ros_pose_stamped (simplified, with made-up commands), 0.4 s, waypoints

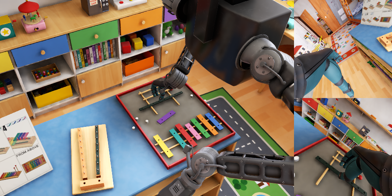R 100 -264 72, 1 -3 -100, 9 -100 3, 22, tips 15 29 124, 24 65 125, 6 65 125, -10 40 66. L 429 318 239, 0 0 -100, -100 0 0, 96, tips 15 12 123, 21 -106 124, 4 -106 125, -13 -107 122. Camera 716 664 1171, -36 -61 -71, -86 50 1
right_pose: {position: {x: 0.1001, y: -0.2643, z: 0.0722}, orientation: {x: 0.999, y: 0.046, z: 0.004, w: 0.017}}
right_gripper: {position: 0.0216}
right_thumb: {thumb_x: 0.0150, thumb_y: 0.0285, thumb_z: 0.1241}
right_index: {index_x: 0.0237, index_y: 0.0651, index_z: 0.1252}
right_middle: {middle_x: 0.0064, middle_y: 0.0651, middle_z: 0.1253}
right_ring: {ring_x: -0.0102, ring_y: 0.0401, ring_z: 0.0659}
left_pose: {position: {x: 0.4285, y: 0.3184, z: 0.2385}, orientation: {x: 0.707, y: -0.707, z: 0.000, w: 0.001}}
left_gripper: {position: 0.0960}
left_thumb: {thumb_x: 0.0151, thumb_y: 0.0120, thumb_z: 0.1231}
left_index: {index_x: 0.0211, index_y: -0.1056, index_z: 0.1242}
left_middle: {middle_x: 0.0040, middle_y: -0.1062, middle_z: 0.1253}
left_ring: {ring_x: -0.0125, ring_y: -0.1069, ring_z: 0.1215}

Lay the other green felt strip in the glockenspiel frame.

right_pose: {position: {x: 0.0730, y: -0.2730, z: 0.0501}, orientation: {x: 1.000, y: 0.006, z: 0.001, w: 0.020}}
right_gripper: {position: 0.0212}
right_thumb: {thumb_x: 0.0151, thumb_y: 0.0286, thumb_z: 0.1241}
right_index: {index_x: 0.0237, index_y: 0.0652, index_z: 0.1251}
right_ring: {ring_x: -0.0102, ring_y: 0.0401, ring_z: 0.0661}
left_pose: {position: {x: 0.4289, y: 0.3185, z: 0.2389}, orientation: {x: 0.707, y: -0.707, z: -0.001, w: 0.000}}
